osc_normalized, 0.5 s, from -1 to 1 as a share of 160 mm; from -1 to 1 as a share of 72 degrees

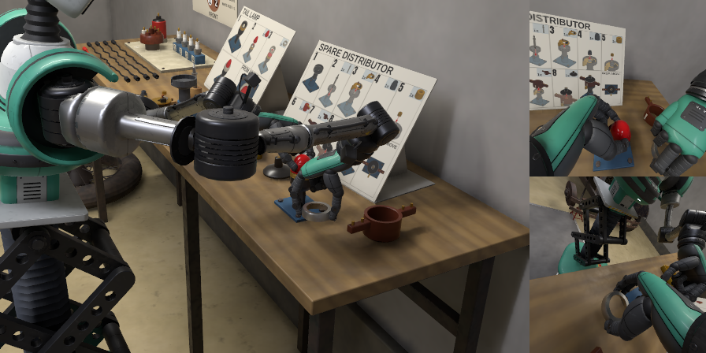R 474 -327 60, 1 -1 -100, -59 80 -1, 51, tips 15 13 124, 24 79 125, 6 80 125, -10 43 55, -22 42 51. L 507 -211 113, 13 -70 -70, -98 -19 0, 19, tips 15 -23 124, 15 -68 125, 6 -45 63, -10 -43 56, -22 -42 51. Base. Camera -123 -1239 646, 42 80 -43, 89 -46 1

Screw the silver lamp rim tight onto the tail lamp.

[0.000, 0.000, 0.000, 0.000, 0.000, 0.000, 0.24, 0.000, 0.000, 0.000, 0.000, 0.000, 0.000, 0.000, 0.000, 0.000, 0.000, 0.000, 0.000, 0.000, 0.000, 0.000, 0.001, 0.002, -0.014, 0.004, 0.004, 0.000, 0.49, -0.012, 0.171, 0.039, -0.023, -0.157, 0.042, 0.000, 0.000, 0.000, 0.000, 0.000, 0.000, 0.000, 0.000, 0.000, 0.000, 0.000, 0.000]
